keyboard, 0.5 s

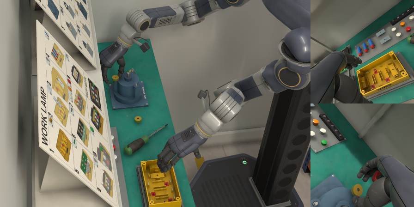R -118 1263 1406, 0 100 0, -87 0 -49, 37, tips 12 17 125, 24 70 126, 6 70 125, -10 41 66, -21 39 59. L 109 1207 986, 0 100 0, 96 0 27, 96, tips 15 12 123, 21 -106 124, 4 -106 125, -13 -107 122, -28 -104 102. Base. Camera 2146, 2 70 71, 100 -3 0

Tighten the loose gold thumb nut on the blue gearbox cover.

R> d9 w4 x10 thumb 1 8 -1
